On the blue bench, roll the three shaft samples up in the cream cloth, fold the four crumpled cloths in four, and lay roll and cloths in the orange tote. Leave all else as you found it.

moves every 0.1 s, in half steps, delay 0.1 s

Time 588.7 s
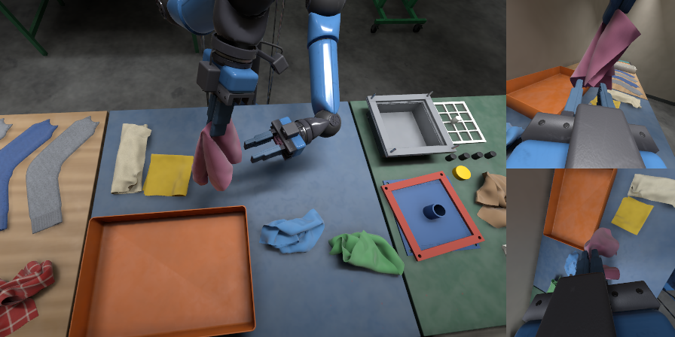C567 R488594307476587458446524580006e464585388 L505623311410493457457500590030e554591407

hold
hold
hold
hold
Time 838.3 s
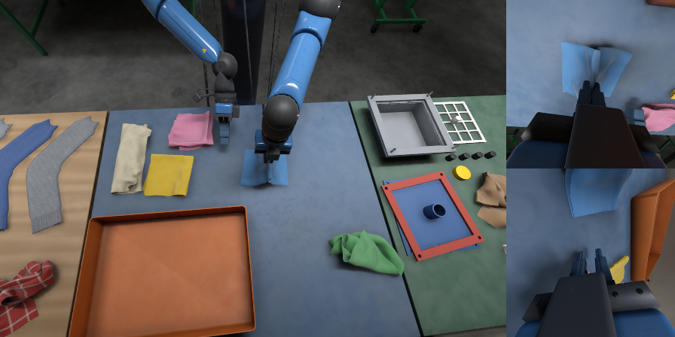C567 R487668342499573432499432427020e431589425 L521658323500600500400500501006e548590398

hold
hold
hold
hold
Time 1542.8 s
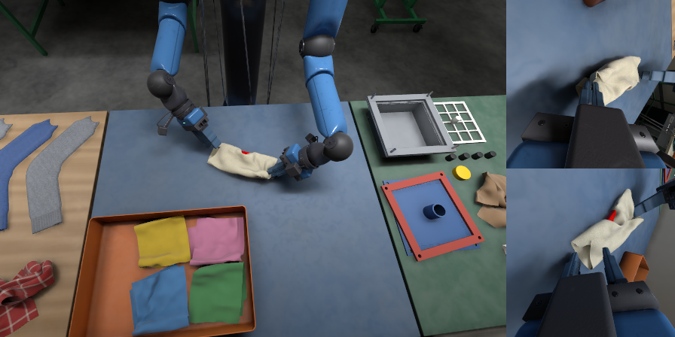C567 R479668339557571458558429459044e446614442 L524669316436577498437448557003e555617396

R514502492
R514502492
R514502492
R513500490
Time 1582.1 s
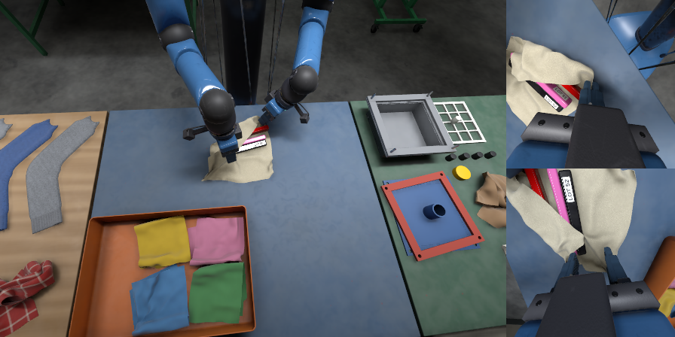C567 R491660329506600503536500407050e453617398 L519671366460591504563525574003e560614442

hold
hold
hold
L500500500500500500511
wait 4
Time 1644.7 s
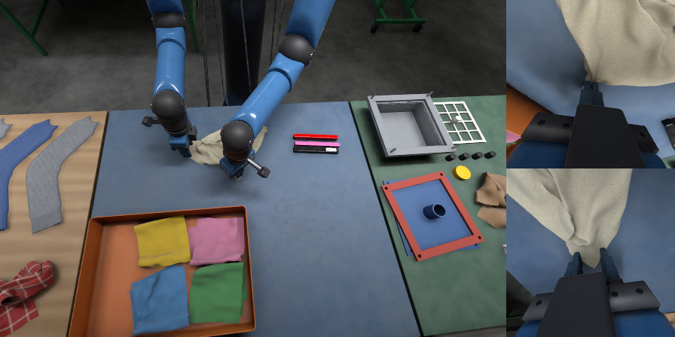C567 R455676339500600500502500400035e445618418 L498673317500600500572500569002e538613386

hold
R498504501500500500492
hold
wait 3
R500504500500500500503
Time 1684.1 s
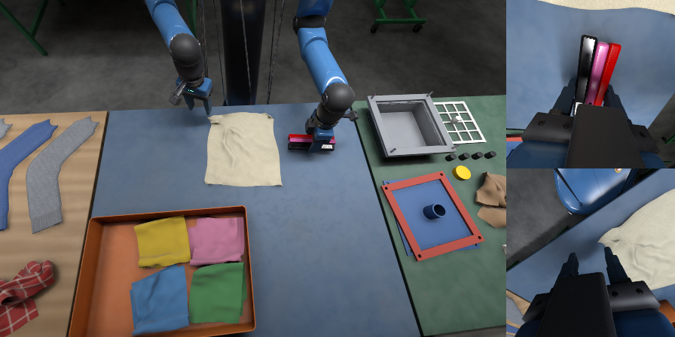C567 R465662371500600500596500472051e432613443 L558670345501600500501500600053e552618425

L443496503
L442496502
L442498502
L442500502
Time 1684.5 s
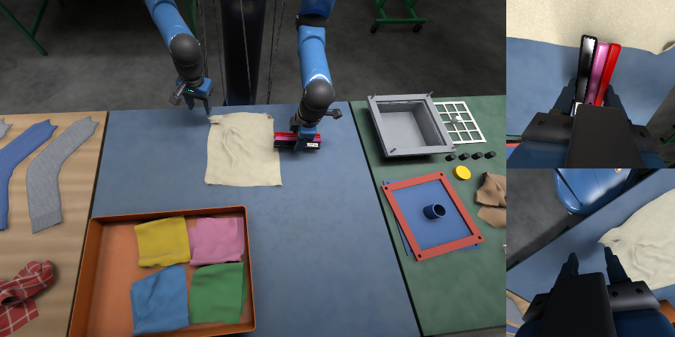C567 R465662371500600500596500472051e432613443 L547669346501600500501500600053e554618425

L442500502
L442498502
L443498503
L443500503
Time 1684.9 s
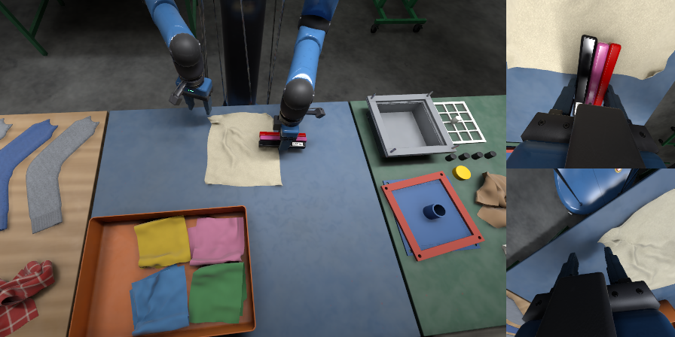C567 R465662371500600500596500472051e432613443 L534669346501600500501500600053e556618423

L444500501
L442498502
L442498502
L442500502
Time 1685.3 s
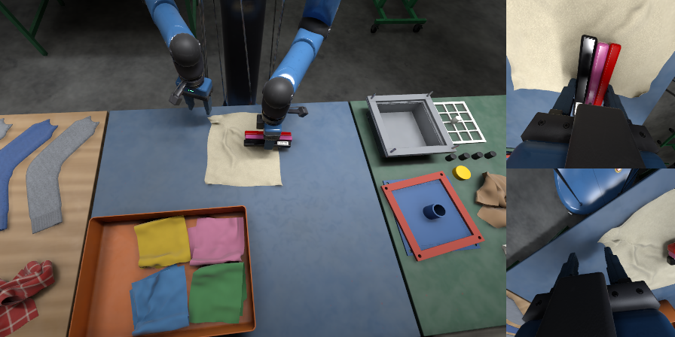C567 R465662371500600500596500472051e432613443 L522669347501600500501500600053e556618419

L442500502
L442500502
L445504503
L455508501
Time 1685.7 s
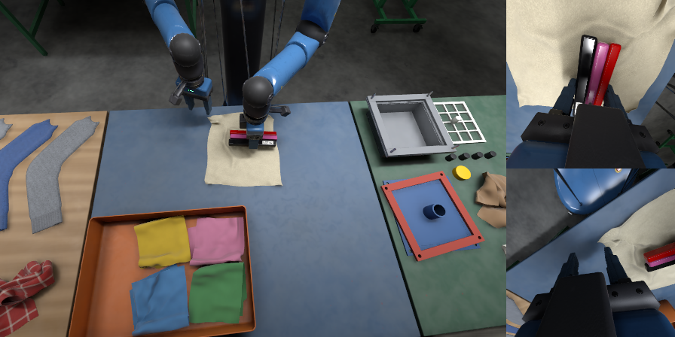C567 R465662371500600500596500472051e432613443 L509670347501600500501500600053e554619414

L466512501
L481512501
L494512500
L500510500
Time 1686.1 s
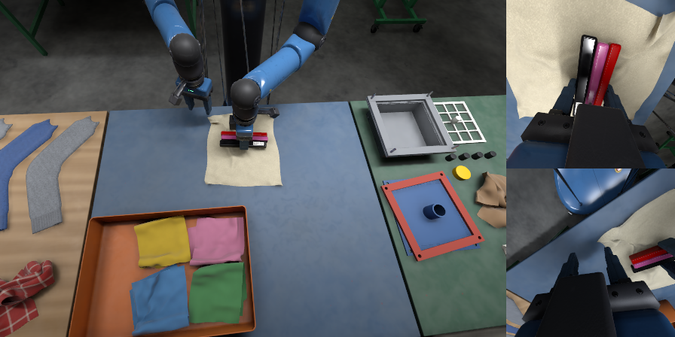C567 R465662371500600500596500472051e432613443 L503673347501600500501500600053e551618410

hold
L500502500
L500502500
L500502500
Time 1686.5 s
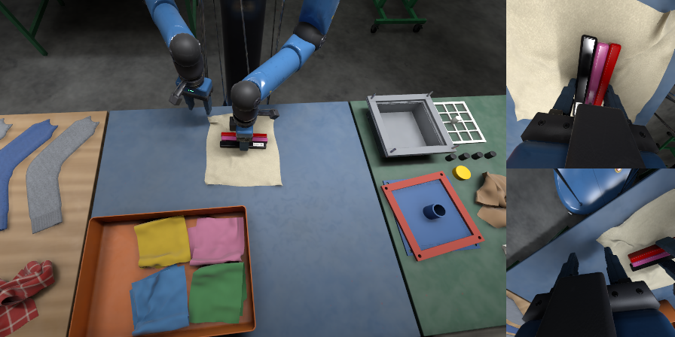C567 R465662371500600500596500472051e432613443 L503674347500600500501500600053e551618410

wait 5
L500500500500500500510
L500500500500500500505
hold
hold
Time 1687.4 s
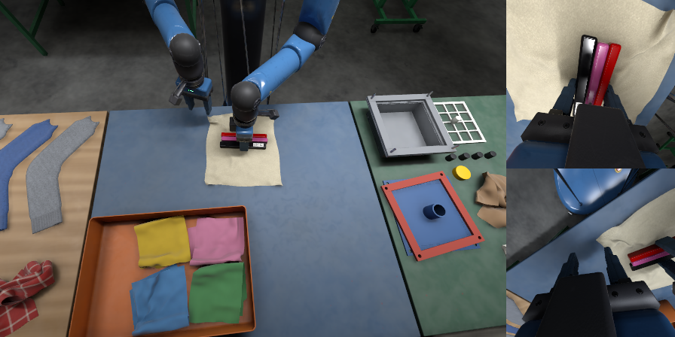C567 R465662371500600500596500472051e432613443 L503674347500600500501500600053e551618410

hold
hold
L500500500500500500508
hold
hold
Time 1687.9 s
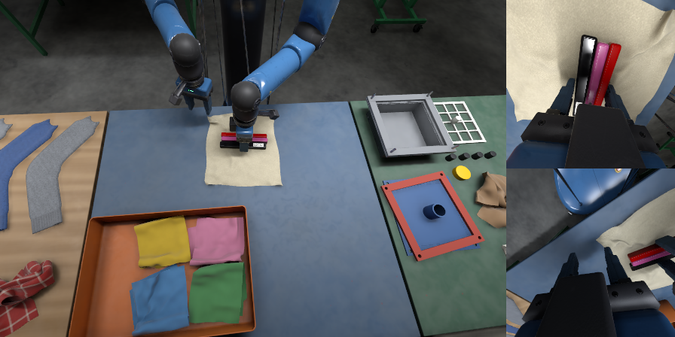C567 R465662371500600500596500472051e432613443 L503674347500600500501500600058e551618410

hold
L500496500
L500486500
L500474500
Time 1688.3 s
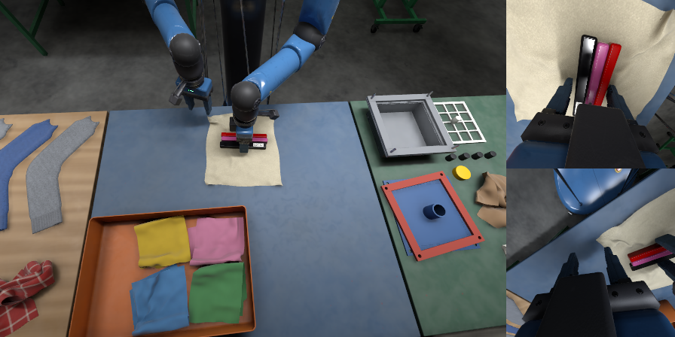C567 R465662371500600500596500472051e432613443 L503674347500600500501500600066e551618410

L500470500500500500503
L500472500
L501482502
hold
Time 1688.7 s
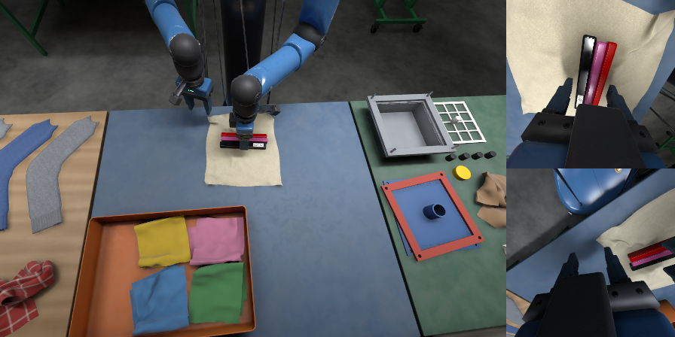C567 R465662371500600500596500472051e432613443 L503668347500600500501500600066e551618410

hold
L500500500
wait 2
L503498501500504500500
R503500501500498500497 L506496504500510500497
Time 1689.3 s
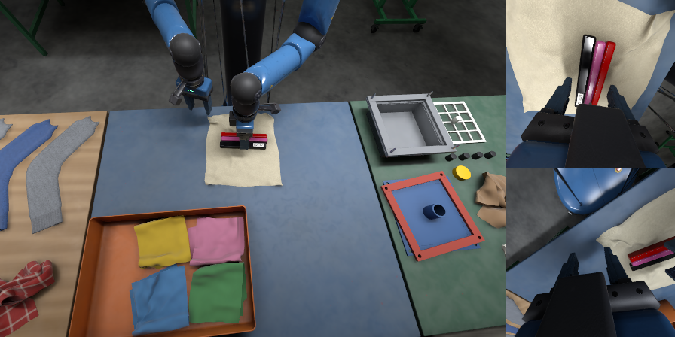C567 R465662371500600500596500472051e432613443 L503668347500600500501500600069e551618410

R504500500500496500500 L509496507500514500500
R506502500498496501500 L514494507500520500500
R508502499500494500500 L519490510500528500500
R508502499500492500500 L522490513500532500500
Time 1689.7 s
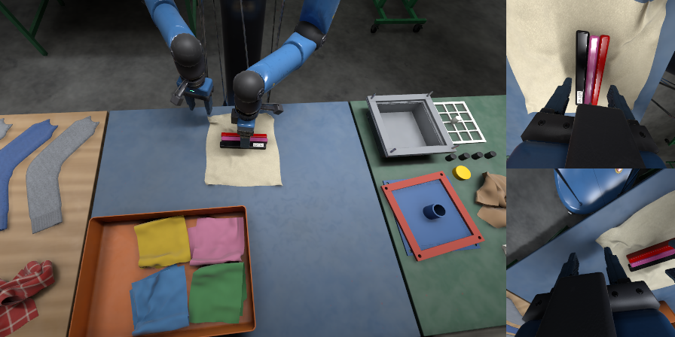C567 R466662371500600500597500474048e432613443 L505667348500600500512500599069e552619412

R510502498500492500500 L523490514500534500495
R511502500500494500497 L521490515500534500493
R511502500500494500500 L520494518500534500500
R508502499500494500500 L520496518500536500497
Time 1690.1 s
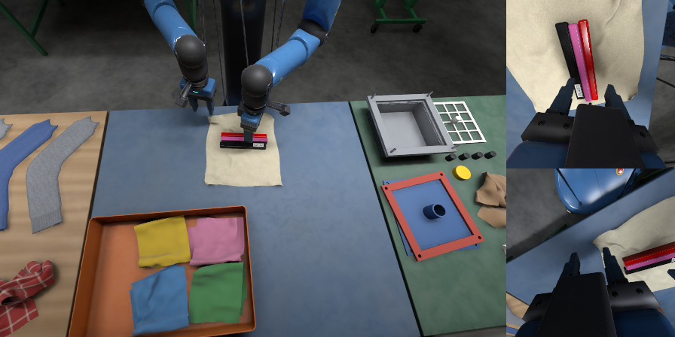C567 R468663371500600500598500480045e431613441 L510664351500600500537500593059e555618416

R508502499500492500500 L518498519500536500500
R511502500500492500500 L516498519500534500497
R511504500500494500500 L514502520500534500500
R510504498500494500497 L514502520500534500500
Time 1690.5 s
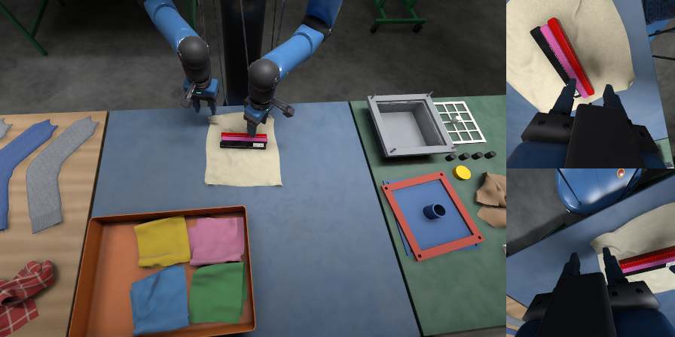C567 R470664371500600500599500486045e431614439 L514664356500600500563500578053e559618422

R510504498500492500500 L515502522499534498500
R510504498500492500500 L515502522499534498495
R511506500500494500500 L515502522500534500500
R513508499499494498500 L514502520500534500497
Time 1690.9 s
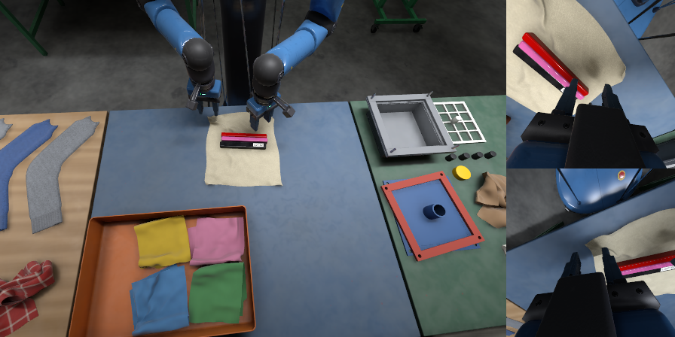C567 R472665370499600500600501491042e431614438 L517664360501600499579500561048e562617425

R513510499499494498500 L514502520500534500500
R511512500500494500497 L514502520500536500500
R511514500500494500500 L515502522502536499500
R511514500 L513504523500534500495
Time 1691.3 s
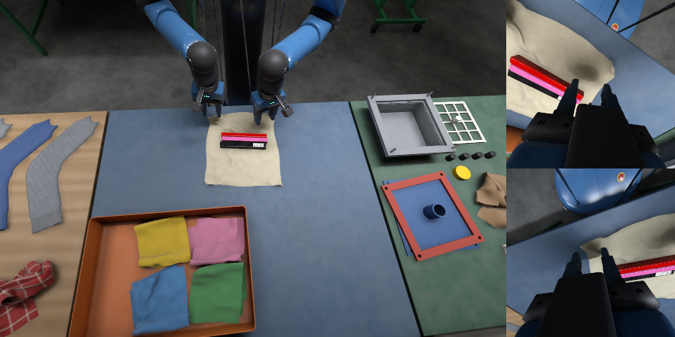C567 R475667370500600500600500495039e430614436 L520665365500600499592500538045e565616430

R509514501500498500500 L513510523500534500500
R509514501 L512516523500534500500
R508512499500498500500 L506522521500528500500
R506510500 L501528519500522500500
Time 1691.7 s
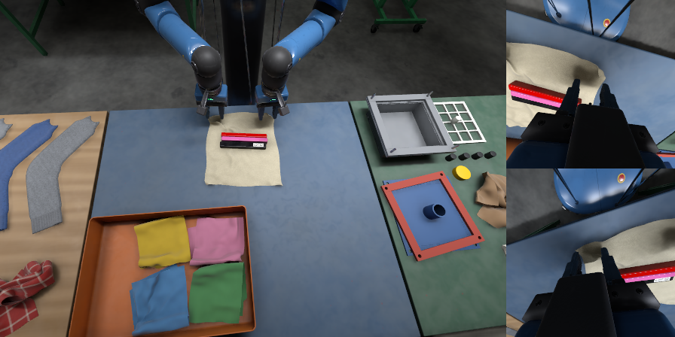C567 R477670370500600500600500497039e430615435 L523667370500600500599500512040e569614435

R504506500 L500524515500516500500
R502504499 L497518510500510500500
L500510504500506500500
hold
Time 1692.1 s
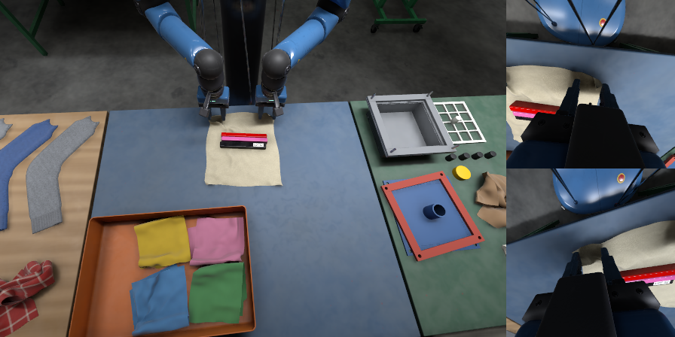C567 R478672370500600500600500498039e430615434 L523672373500600499600500499040e571614437

hold
hold
R500504506 L499504503
R499510513 L498508505
R500512515 L497510508
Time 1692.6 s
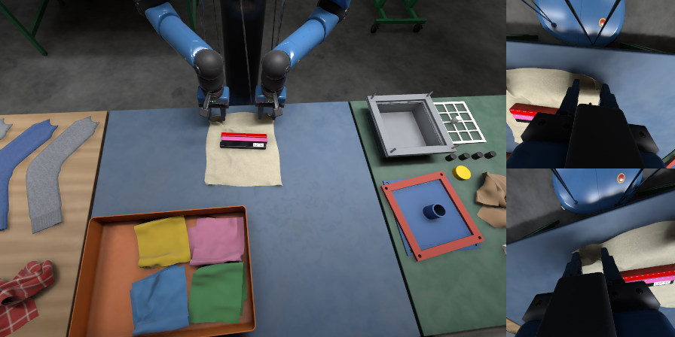C567 R478673371500600500600500498039e429615435 L523673373500600500600500498040e572613437

R499510513 L496510506
R499508507500500500497 L499508503
R499508503500500500509 L500506500500500500497
R500508500 L500506500
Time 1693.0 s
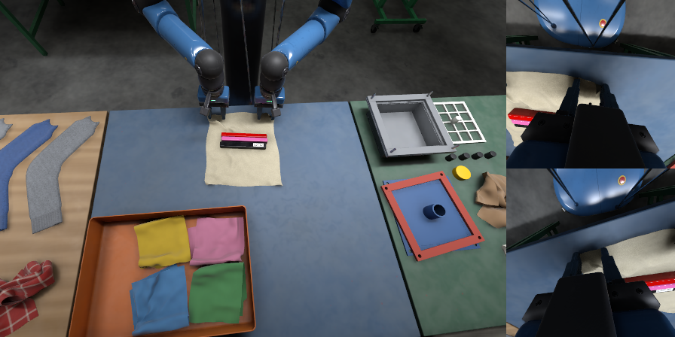C567 R478675373500600500600500498039e428614436 L523675374500600499600500498040e572613437

R500506500 L500506500
hold
hold
hold
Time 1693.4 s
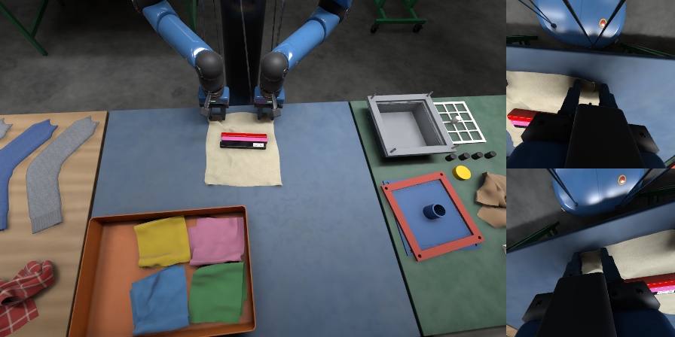C567 R478676373500600500600500498038e428614436 L523675374500600499600500498037e572613437

hold
R500504500500500500493 L500506500502500499494
hold
hold
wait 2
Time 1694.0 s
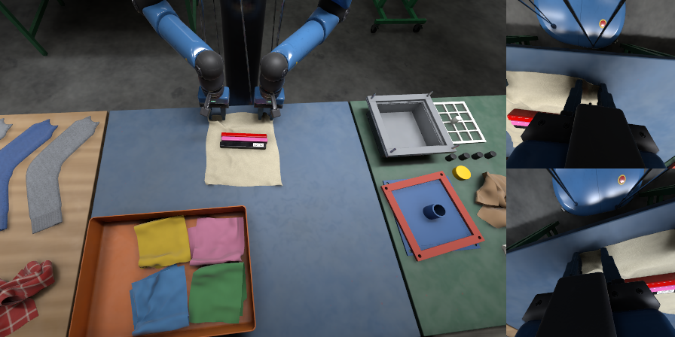C567 R478676373500600499600500498034e428614436 L522675374501600500600499498031e572613437

hold
R500504500502498499495 L500506500500500500495
R502504499 L498506501
R503504501501500502495 L498506501500500500495
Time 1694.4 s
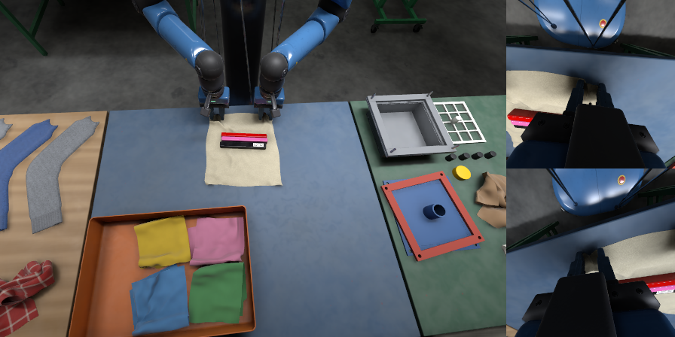C567 R478676373500600500600500498026e428614436 L522675374500600500600500498027e572613437

R504504500 L496506501
R504504500500500500495 L496506501500500500494
R504504500 L496506500
R503502501500500500495 L496506500502500499495
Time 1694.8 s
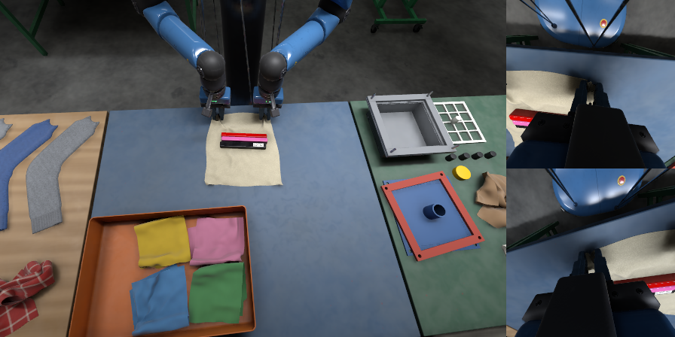C567 R479676373500600500600500499017e428614435 L521675374500600499600500498017e572614436

R504502500 L496506500
R504504499502500499494 L496506501500500500494
R504504499502500499494 L496506501501500502494
R504502500 L496506501
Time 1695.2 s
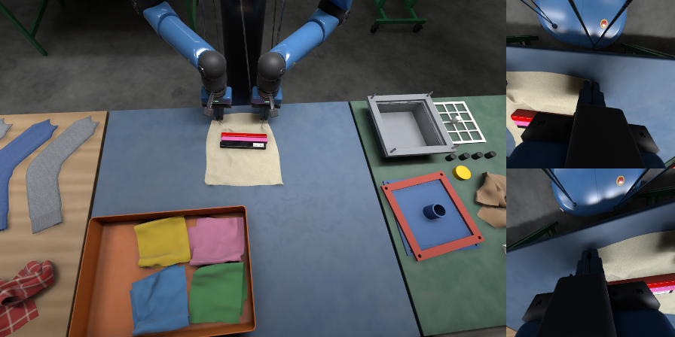C567 R480676373501600500600499499003e429615434 L520675374500600499600500498003e572614435

R506504500 L492506501
R506504500501500502495 L492506501
hold
R502502499500500500500
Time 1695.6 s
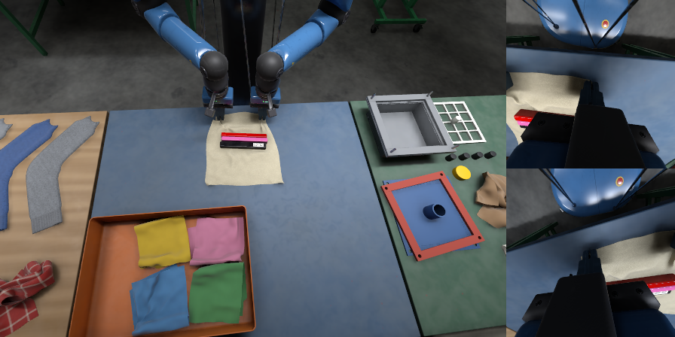C567 R481676373500600500600500499002e429615433 L519675374500600500600500498003e572614434

hold
hold
R500498500 L499502498
R500492500 L499496498
R501484497 L499486496500500500500
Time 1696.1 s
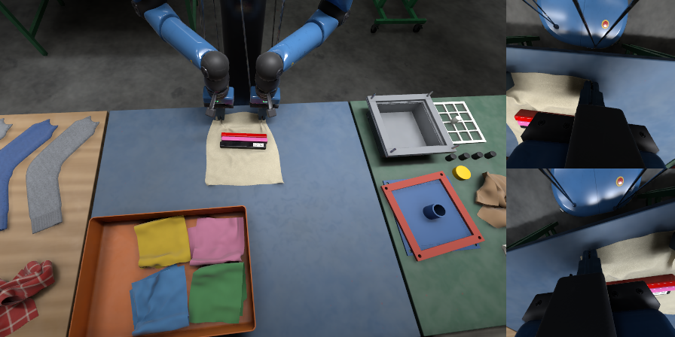C567 R482675373500600500600500499002e429615433 L519675374500600500600500498003e572614434

R500476496 L499476492
R499468492 L499468487
R500464485 L500464483
R500466478 L499464477
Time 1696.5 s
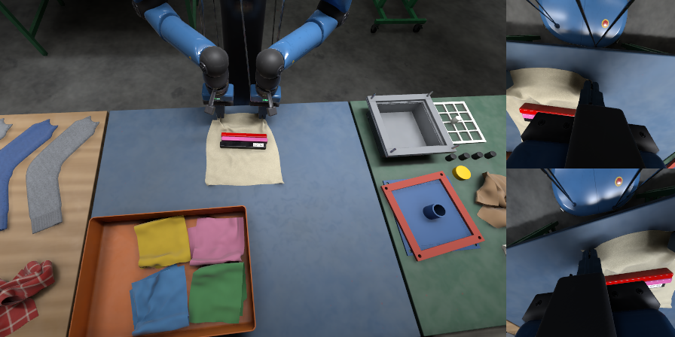C567 R482669372500600500600500499002e430615432 L519670372500600500600500498003e570615433

R500470472 L500468472
R500472468 L500472468
R499476466 L500476463
R500482463 L500482461
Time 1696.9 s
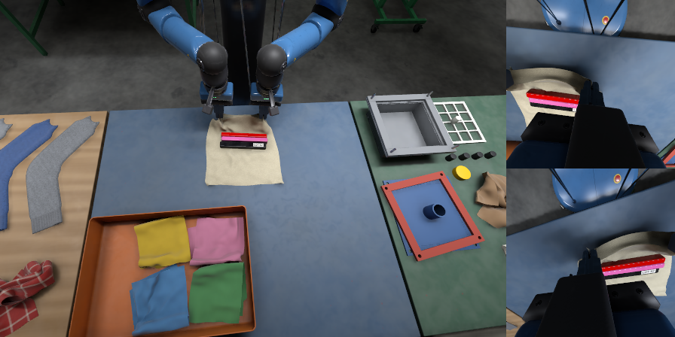C567 R482663366500600500600500499002e435617428 L519663366500600500600500498003e565616429

R500490461502500499500 L499488460502500499500
R499498460504500500500 L499496460504500499500
R499504460504500500500 L499502460504500500500
R499508460504502500500 L499508460506500500500
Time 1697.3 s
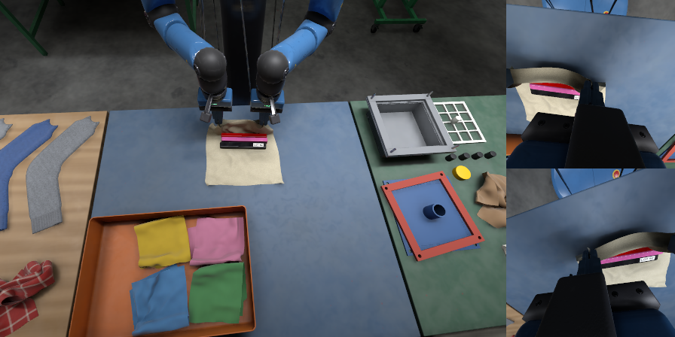C567 R481661358500600502600500499002e440618423 L519661358500600501600500498003e560618424

R500512461507502501500 L500512461508500499500
R499518466509500501500 L500518463508500499500
R501520470508500499500 L499522466508500499500
R500520474508500499500 L500520472509500501500
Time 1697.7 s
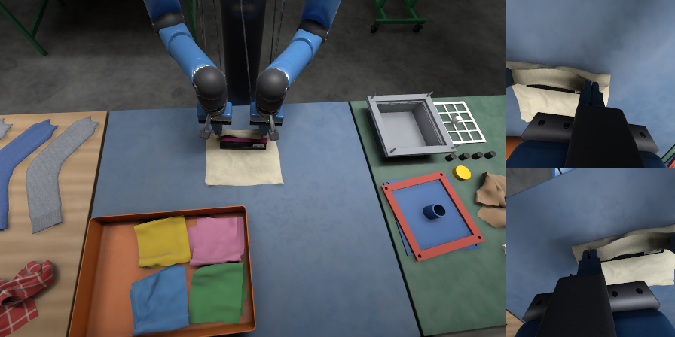C567 R481665349500600509600500498002e446619413 L519664348501600508600499498003e553619413

R499518481506500500500 L501518480507500501500
R500514489504500500500 L500514489504500500500
R500510496 L500510494502500499500
R501504497502500499500
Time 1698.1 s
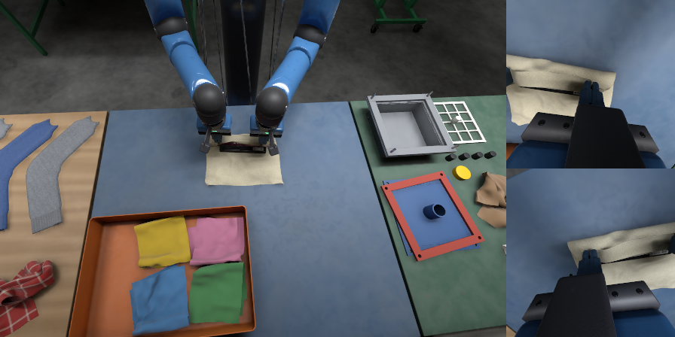C567 R481668345500599513600500498002e447618410 L518668345500599513600500498003e552618409

hold
hold
hold
hold
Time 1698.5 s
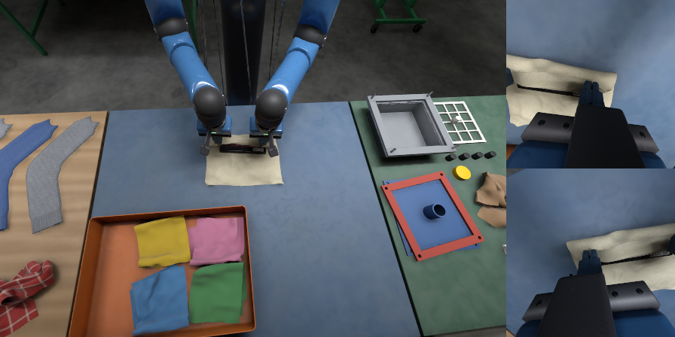C567 R481668345500599514600500498002e448618409 L518668344501599513600500498003e551618409

hold
hold
R500500500500500500510 L500500500502500499509
hold
hold
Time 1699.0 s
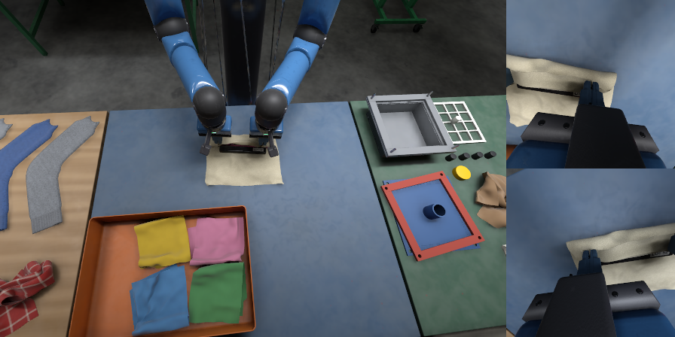C567 R481668345500599514600500498002e448618409 L518668345501599514600499498003e551618409

hold
hold
hold
R498498501500500500514 L500500500498500501514
